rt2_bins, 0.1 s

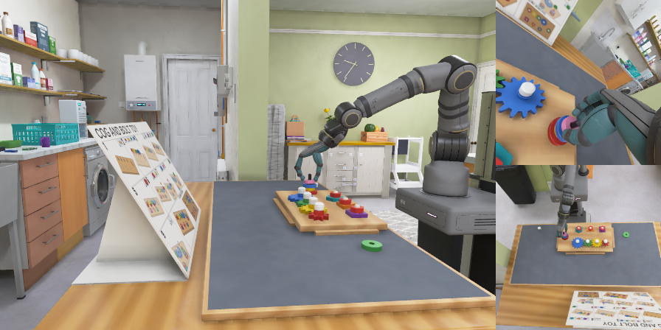R 541 44 84, 0 0 -100, 86 -50 0, 28, tips 14 18 105, 18 57 105, 4 59 105. Base. Camera 826 1019 265, -10 -98 -14, -100 10 1

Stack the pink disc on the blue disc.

0 128 134 133 128 128 135 112 128 124 128 128 133 128 128 132 128 128 128 128
